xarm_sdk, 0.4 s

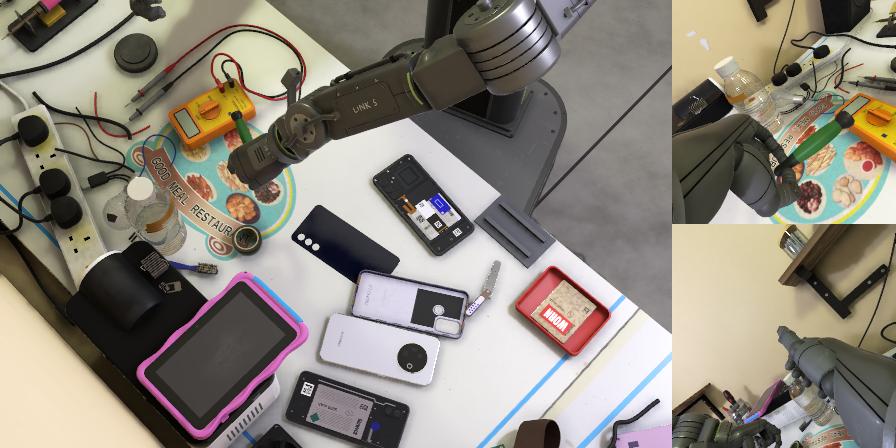R 352 -332 232, 47 88 4, 87 -47 17, 0, tips 54 80 67, 20 68 88, 4 70 93, -11 66 89, -26 57 76. L 482 -158 90, -21 -15 -97, -75 66 6, 1, tips 15 -27 91, 16 -45 91, 6 -38 52, -9 -36 47, -18 -35 42. Base. Camera 989 266 1380, -34 -20 -92, -44 90 -3
right.set_servo_cartesian([352.1, -331.8, 232.1, 74.9, -80.1, 166.9])
right.set_gripper_position(0)
right.move_thumb(53.7, 80.4, 66.7)
right.move_index(19.7, 67.7, 87.8)
right.move_middle(4.1, 70.5, 93.4)
right.move_ring(-10.8, 66.0, 88.9)
right.move_little(-26.3, 57.1, 76.2)
left.set_servo_cartesian([482.1, -158.2, 89.9, 176.7, -14.6, -130.3])
left.set_gripper_position(12)
left.move_thumb(15.4, -27.5, 90.6)
left.move_index(15.8, -44.6, 90.8)
left.move_middle(5.8, -37.8, 52.2)
left.move_ring(-8.7, -35.8, 46.6)
left.move_little(-18.4, -35.2, 42.4)
base.move(0.0, 0.0, 0.0)

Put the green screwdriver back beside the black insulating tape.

right.set_servo_cartesian([352.8, -330.4, 232.4, 75.5, -80.1, 166.4])
right.move_thumb(53.5, 80.7, 66.6)
right.move_index(19.7, 67.8, 87.9)
right.move_middle(4.1, 70.6, 93.5)
right.move_ring(-10.8, 66.1, 89.0)
right.move_little(-26.4, 57.2, 76.3)
left.set_servo_cartesian([507.2, -158.9, 67.8, 179.9, 0.1, -123.9])
left.set_gripper_position(0)
left.move_thumb(17.3, -38.2, 85.8)
left.move_index(18.0, -36.3, 85.6)
left.move_ring(-8.8, -36.0, 46.3)
left.move_little(-18.0, -35.2, 42.4)
